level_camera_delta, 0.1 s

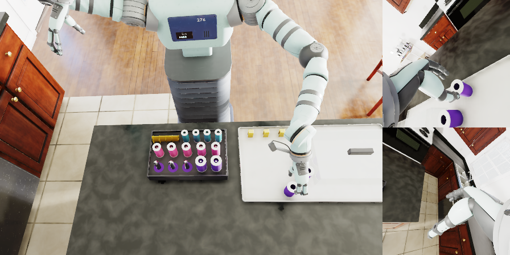R -427 580 633, 0 100 0, -58 0 -82, 81, tips 13 -10 103, 18 89 104, 3 90 105. L 258 933 276, -1 100 0, -21 0 98, 48, tips 13 -9 105, 18 -69 106, 3 -69 106. Base. Camera 1046, -8 88 47, 100 10 0

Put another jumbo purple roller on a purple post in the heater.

R500500500 L504512498500498499501t499500500i500501500m500500500 B500500500
